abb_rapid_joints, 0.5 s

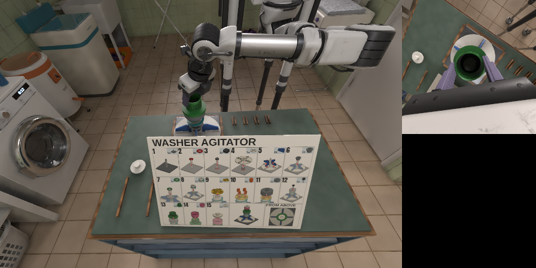R joints -21 105 80 116 60 76 39, 509 -325 217, -24 -25 -94, -71 70 0, 57. Torso joints 681. Base. Camera 996 -269 627, -62 -5 -78, 0 100 -7
MoveAbsJ [-20.8,104.8,79.7,116.2,59.5,76.4,38.7], vmax, fine, tool0;
g_MoveTo 56.7;
Set_torso [680.5];
Set_base [0.0,0.0,0.0];

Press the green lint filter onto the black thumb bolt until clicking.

MoveAbsJ [-20.5,104.0,80.9,116.2,60.2,76.1,39.3], vmax, fine, tool0;
g_MoveTo 46.8;
Set_torso [679.0];
Set_base [0.0,-0.2,0.0];
